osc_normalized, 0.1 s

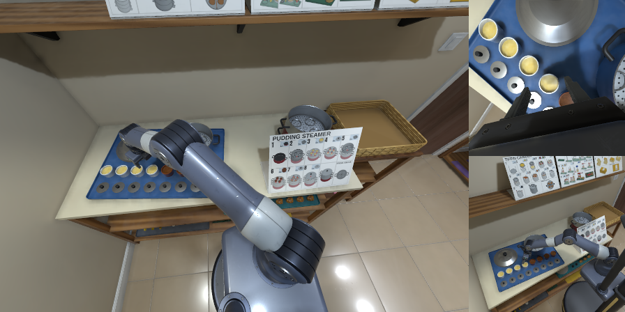R 524 527 903, 18 23 -96, 80 -60 0, 71. Base. Head -6 54. Camera 14 148 1592, 58 -6 -81, -10 -99 0

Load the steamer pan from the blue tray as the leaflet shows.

[-0.003, 0.001, -0.028, 0.000, 0.000, 0.000, -0.29, 0.000, 0.000, 0.000, 0.000, 0.000]
